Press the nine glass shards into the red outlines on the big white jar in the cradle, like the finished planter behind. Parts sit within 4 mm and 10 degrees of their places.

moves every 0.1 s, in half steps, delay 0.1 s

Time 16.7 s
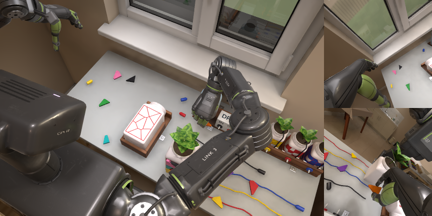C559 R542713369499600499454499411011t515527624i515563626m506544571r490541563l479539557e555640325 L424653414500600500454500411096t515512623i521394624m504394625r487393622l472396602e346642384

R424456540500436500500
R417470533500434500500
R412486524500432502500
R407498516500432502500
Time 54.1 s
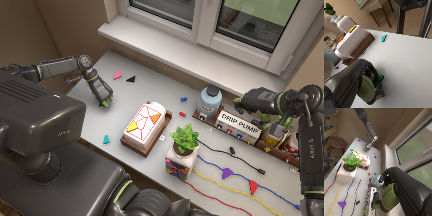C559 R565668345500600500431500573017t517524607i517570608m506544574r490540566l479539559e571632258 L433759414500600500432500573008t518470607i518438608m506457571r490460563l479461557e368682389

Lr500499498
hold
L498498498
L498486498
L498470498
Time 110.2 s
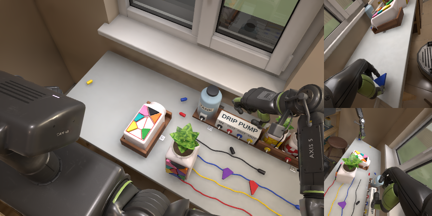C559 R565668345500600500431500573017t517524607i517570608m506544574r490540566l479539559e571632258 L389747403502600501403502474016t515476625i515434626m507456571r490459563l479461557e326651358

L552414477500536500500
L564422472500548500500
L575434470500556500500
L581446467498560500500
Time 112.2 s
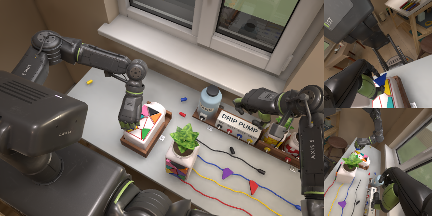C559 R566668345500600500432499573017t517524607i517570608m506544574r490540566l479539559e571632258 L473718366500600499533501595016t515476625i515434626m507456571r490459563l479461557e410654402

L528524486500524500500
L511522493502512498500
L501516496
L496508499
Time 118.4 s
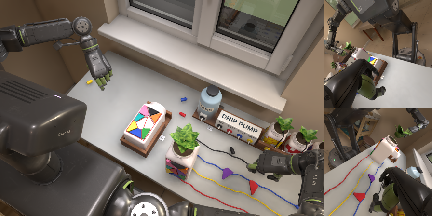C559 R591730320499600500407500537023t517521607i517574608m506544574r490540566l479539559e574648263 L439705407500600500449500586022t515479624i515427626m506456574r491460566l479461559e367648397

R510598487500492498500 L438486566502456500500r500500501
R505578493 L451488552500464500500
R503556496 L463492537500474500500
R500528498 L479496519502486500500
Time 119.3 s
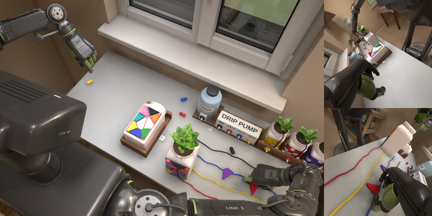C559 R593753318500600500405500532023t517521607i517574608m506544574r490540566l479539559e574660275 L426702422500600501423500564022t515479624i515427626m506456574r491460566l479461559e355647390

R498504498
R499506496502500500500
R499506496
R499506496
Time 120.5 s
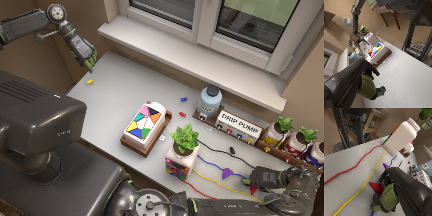C559 R593758317500600500405500532023t517521607i517574608m506544574r490540566l479539559e573664277 L426702422500600501423500564022t515479624i515427626m506456574r491460566l479461559e355647390

R496504501
R496506501
R498506502
R498504502
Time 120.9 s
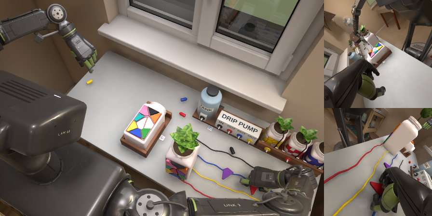C559 R593760318500600500405500532023t517521607i517574608m506544574r490540566l479539559e573665278 L426702422500600501423500564022t515479624i515427626m506456574r491460566l479461559e355647390

R498498498i499500500
hold
hold
hold
Ri500500501
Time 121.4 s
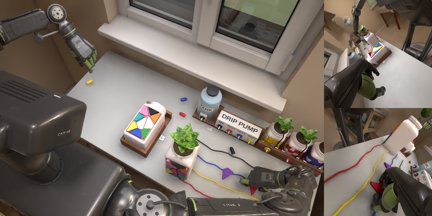C559 R593760318500600500405500532023t517520606i517573607m506544574r490540566l479539559e572665278 L426702422500600501423500564022t515479624i515427626m506456574r491460566l479461559e355647391

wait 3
Rt500504500i500497500
Rt500505500i500495500
hold
Rt500503500i500495500
Ri500495500
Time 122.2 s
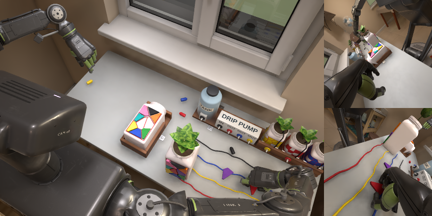C559 R593760318500600500405500532017t517525607i517569608m506544574r490540566l479539559e573665278 L426702422500600501423500564022t515479624i515427626m506456574r491460566l479461559e355647391

Ri501495500
Rt500498500i500499500
Rt500500499i500499499m500500498r500501498l500500499
Rt500501499m500500497r500500497l500500498
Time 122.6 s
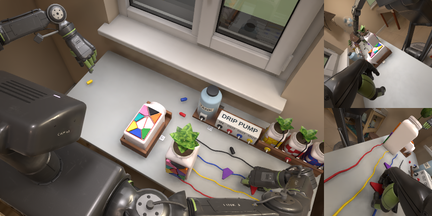C559 R593760318500600500405500532015t517525607i518566608m506544574r490540566l479539559e573665278 L426702422500600501423500564022t515479624i515427626m506456574r491460566l479461559e355647391

Rt500503499i500497499m500500497l500500497
R498498500m500500497r500500497
Rm500500497l500501498
hold
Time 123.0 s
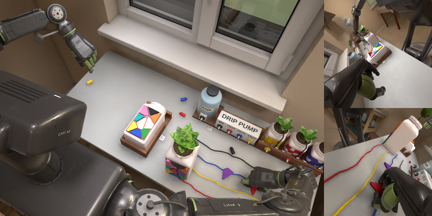C559 R593760318500600500405500532014t517526606i517566607m506544571r491540563l479539556e572665278 L426702422500600501423500564022t515479624i515427626m506456574r491460566l479461559e355647391

R498498500t500501499r499501499
R498488500
R498472500
R500448500
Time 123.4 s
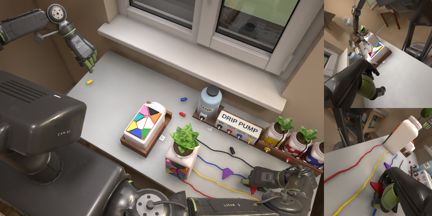C559 R593759318500600500405500532014t517526606i517566608m506544569r490541561l479540555e573665278 L426702422500600501423500564022t515479624i515427626m506456574r491460566l479461559e355647390

R498424502500498500500
R493402505500494500500
R489384509500490500500
R482378516498486500500
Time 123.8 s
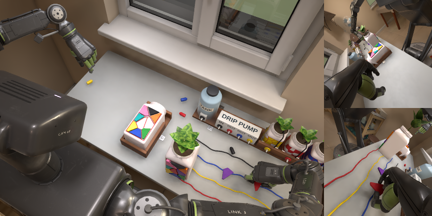C559 R592745319500600501405500530014t517526606i517565608m506544569r490541561l478540555e574656271 L426702422500600501423500564022t515479624i515427626m506456574r491460566l479461559e355647390

R477378521498482500500
R470382526498476498500
R465386532498470498500e499460510
R457392536498464498500
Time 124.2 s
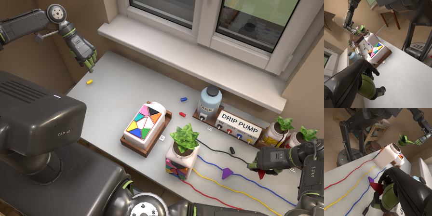C559 R588719323501600500402501517014t517526606i517565608m506544569r490541561l478540555e574647265 L426702422500600501423500564022t515479624i515427626m506456574r491460566l479461559e355647391

R450398542498458498500
R443404545498454498500
R439414546498450498500
R431422547501446496500
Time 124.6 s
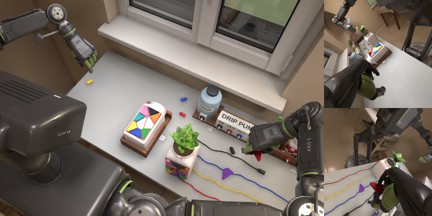C559 R578697332504600500401504487014t517526606i517565608m506544569r490541561l478540555e574639271 L426702422500600501423500564022t515479624i515427626m506456574r491460566l479461559e355647391

R427430549501444496500
R423440550501442496500
R419450549501440496500e477458578
R417458547503438496500
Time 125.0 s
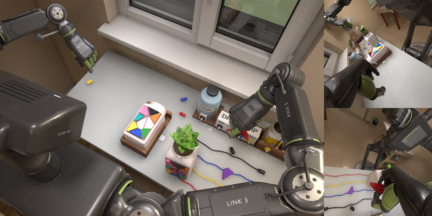C559 R563682343507600502415507448014t517526606i517565608m506544569r490541561l478540555e572631286 L426702422500600501423500564022t515479624i515427626m506456574r491460566l479461559e355647390

R415464547502436498500e467464580
R411474544504434499500e459458579
R409482542505434497500e449452578
R410492540505434497500e444456573
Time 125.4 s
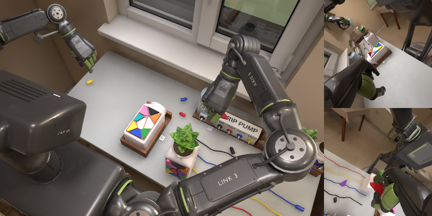C559 R545675354507599508448510415014t517526606i517565608m506544569r490541561l478540555e565622302 L426702422500600501423500564022t515479624i515427626m506456574r491460566l479461559e355647390

R410500538504434499500e444470571
R408510536506434501500e438468566
R409518532506436501500e437476564
R409528530506436499500e441492563
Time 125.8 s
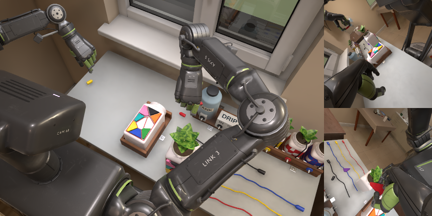C559 R525675363503599513495513401014t517526606i517565608m506544569r490541561l478540555e552614317 L425702422500600501423500564022t515479624i515427626m506456574r491460566l479461559e355647390

R411536528506438501500e445508561
R414546525506440503500
R416558521506442503500
R421570517506446503500
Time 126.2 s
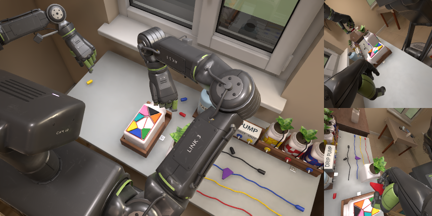C559 R505683370496599517540517410014t517526606i517565608m506544569r490541561l478540555e540614330 L425702422500600501423500564022t515479624i515427626m506456574r491460566l479461559e355647390

R425580514506452503500
R436592509504458503500e457558549
R447602505504466503500e462566543
R463600503504476503500
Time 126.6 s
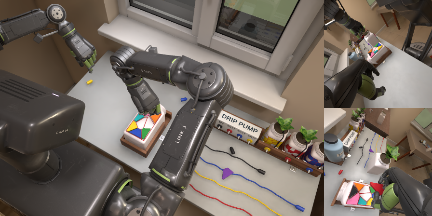C559 R489701374489598517570520431014t517526606i517565608m506544569r490541561l478540555e530623341 L425702422500600501423500564022t515479624i515427626m506456574r491460566l479461559e355647390

R476594501502484500500e478566525
R488576498502492500500e492572517
R495558495e503570508
R500536498e508550501
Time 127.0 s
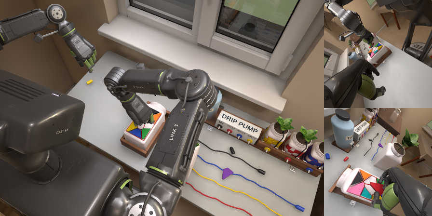C559 R482721375486598516578521442014t517526606i517565608m506544569r490541561l478540555e525638347 L426702422500600501423500564022t515479624i515427626m506456574r491460566l479461559e355647390

R502520498e504534501
R503508496e502520500
R501500496
hold
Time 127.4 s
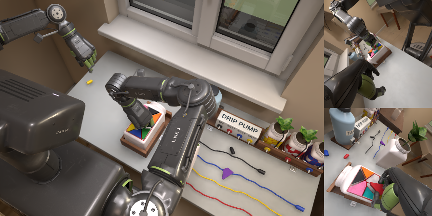C559 R483727375486598516578521442014t517526606i517565608m506544569r490541561l478540555e526646347 L426702422500600501423500564022t515479624i515427626m506456574r491460566l479461559e355647390

R500498498500498500500
hold
hold
hold
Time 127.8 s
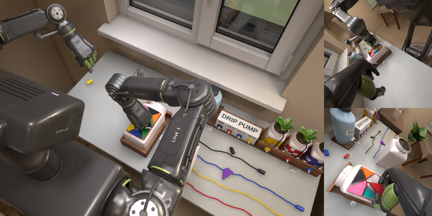C559 R482727375486598516579521442014t517526606i517565608m506544569r490541561l478540555e526646347 L426702422500600501423500564022t515479624i515427626m506456574r491460566l479461559e355647390

hold
R503498496
hold
R503498496
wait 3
R500502498500502500500
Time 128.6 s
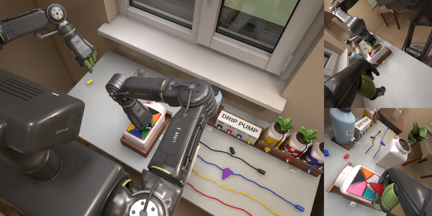C559 R483727375486598516579521442014t517526606i517565608m506544569r490541561l478540555e527646347 L426702422500600501423500564022t515479624i515427626m506456574r491460566l479461559e355646390

R500506498500504500500
R500508498
R500510498
R500510498
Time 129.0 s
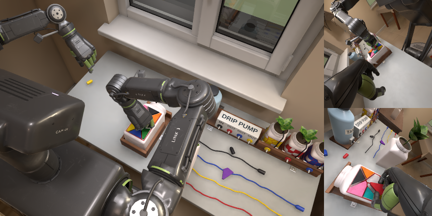C559 R483729375486598516578521441014t517526606i517565608m506544569r490541561l478540555e526647347 L426702422500600501423500564022t515479624i515427626m506456574r491460566l479461559e355646390

R500508498
R500504498
hold
hold
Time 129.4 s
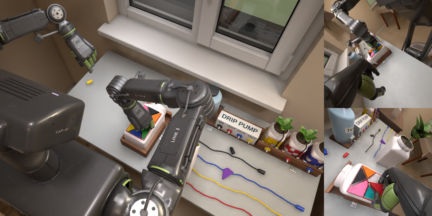C559 R483731375486598516578521441014t517526606i517565608m506544569r490541561l478540555e526648347 L426702422500600501423500564022t515479624i515427626m506456574r491460566l479461559e355646390

hold
R502500498500502500500
hold
R501500496502502498500
R501502496
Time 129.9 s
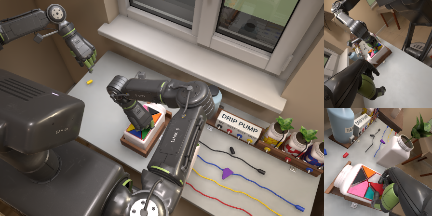C559 R483731375487598516577521440014t517526606i517565608m506544569r490541561l478540555e526649347 L426702422500600501423500564022t515479624i515427626m506456574r491460566l479461559e355646390

R500502498
R500502498
hold
hold
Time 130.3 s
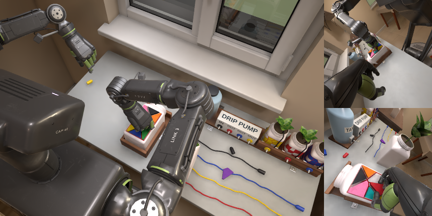C559 R483732375487598517577521440014t517526606i517565608m506544569r490541561l478540555e525649347 L426702422500600501423500564022t515479624i515427626m506456574r491460566l479461559e355646390

hold
Ri500498499
Rt499500500i500499500
Rt500498500i500502500
Rt500496500i500504500
Rt500496500
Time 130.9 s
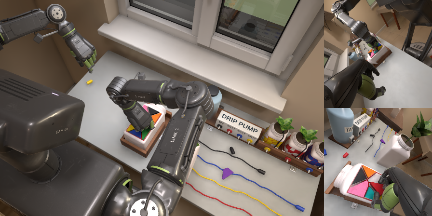C559 R483732375487598517577521440015t517525606i517566608m506544569r490541561l478540555e525649347 L426702422500600501423500564022t515479624i515427626m506456574r491460566l479461559e355646390

Rt500499500i499504500m500500502r500500502l500500501
Rm500500504l500500502
Rm500500504r500499503
Rm500500503r500500502l500500502
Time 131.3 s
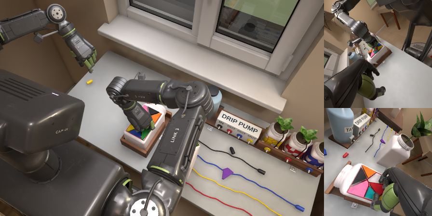C559 R483732375487598517577521440019t517523606i517571608m506543571r490541563l478540557e525649347 L426702422500600501423500564022t515479624i515427626m506456574r491460566l479461559e355646390

Rm500500502r500500502
Rr500500502
R500494498t500497500i500502500l501499501
R502482500
R505472497498494500500
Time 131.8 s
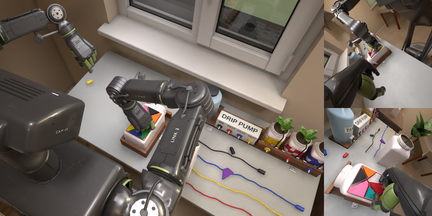C559 R483731375487598517577521440022t517521606i517572608m506543574r490540566l478540559e525649347 L426702422500600501423500564022t515479624i515427626m506456574r491460566l479461559e355646390

R506470487496478497500l500499501
R505474476497458495500
R506482469495440493500
R509488465493430491500
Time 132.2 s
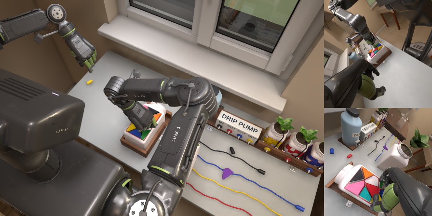C559 R483725372486598512589517458023t517520606i517573608m506543574r490540566l478539560e526644347 L426702422500600501423500564022t515479624i515427626m506456574r491460566l479461559e355646390

R511494465495424489500
R511498465497424490500
R509500463498426488500
R509502463500428488500
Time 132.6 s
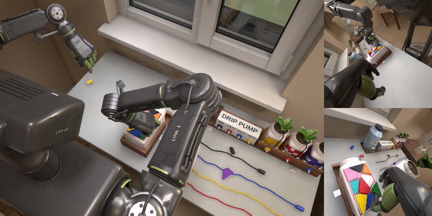C559 R486725365491600502599509511023t517520606i517573608m506543574r490540566l478539560e527639346 L426702422500600501423500564022t515479624i515427626m506456574r491460566l479461559e355646390

R507506467501434490500e513506494
R506510473501446492500e525532491
R505514478501460494500e521536493
R504514484503474496500e510518497
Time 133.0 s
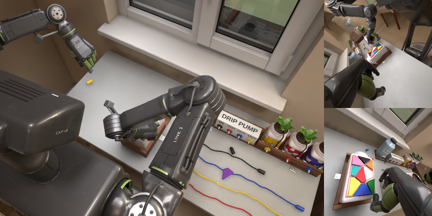C559 R487727358498600499585502553023t517520606i517573608m506543574r490540566l478539560e530639344 L425702422500600501423500564022t515479624i515427626m506456574r491460566l479461559e355647391

R501508490502488498500e500510500
hold
hold
hold
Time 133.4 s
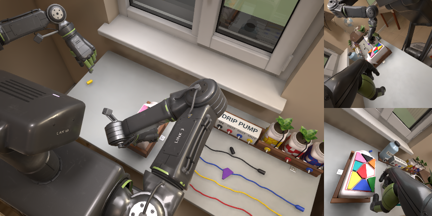C559 R487728357500600500580500561023t517520606i517573608m506543574r490540566l478539560e531642344 L425702422500600501423500564022t515479624i515427626m506456574r491460566l479461559e355647391

R502500498
R502504498
R502508498
R500510498e502516500
R500510498500500498500e506528499
